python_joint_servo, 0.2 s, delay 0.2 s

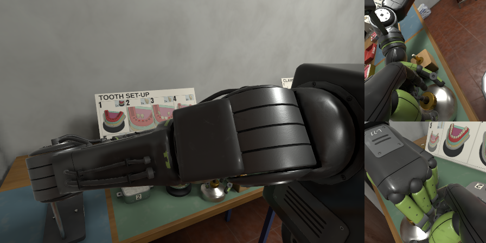R joints 38 22 -67 94 87 -44 11, 335 113 26, -59 53 -62, 67 75 0, 45, tips 17 6 125, 17 88 126, 6 44 67, -10 41 59, -21 40 54. L joints 48 59 -72 129 67 -52 -9, 325 118 50, -1 1 -100, -29 96 1, 25, tips 15 -19 125, 15 -75 126, 6 -43 73, -10 -40 65, -22 -40 58. Torso joints 472. Base. Camera -128 351 482, 89 -22 -41, -23 -97 4
right.servo_j([0.657, 0.390, -1.165, 1.632, 1.519, -0.768, 0.200])
right.gripper.move(0.045)
right.move_thumb(0.017, 0.006, 0.125)
right.move_index(0.017, 0.088, 0.126)
right.move_middle(0.006, 0.044, 0.067)
right.move_ring(-0.010, 0.041, 0.059)
right.move_little(-0.021, 0.040, 0.054)
left.servo_j([0.835, 1.028, -1.250, 2.245, 1.176, -0.916, -0.150])
left.gripper.move(0.025)
left.move_thumb(0.015, -0.019, 0.125)
left.move_index(0.015, -0.075, 0.126)
left.move_middle(0.006, -0.043, 0.073)
left.move_ring(-0.010, -0.040, 0.065)
left.move_little(-0.022, -0.040, 0.058)
torso.move(0.472)
base.move(0.000, 0.000, 0.000)

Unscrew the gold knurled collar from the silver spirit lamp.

right.servo_j([0.653, 0.391, -1.167, 1.629, 1.514, -0.765, 0.193])
right.gripper.move(0.031)
right.move_thumb(0.012, 0.013, 0.124)
right.move_index(0.016, 0.081, 0.126)
right.move_middle(0.006, 0.044, 0.068)
left.servo_j([0.996, 0.861, -1.311, 1.952, 1.745, -1.227, -1.149])
left.gripper.move(0.026)
left.move_index(0.015, -0.076, 0.126)
left.move_middle(0.006, -0.044, 0.073)
left.move_ring(-0.010, -0.040, 0.066)
left.move_little(-0.021, -0.040, 0.059)
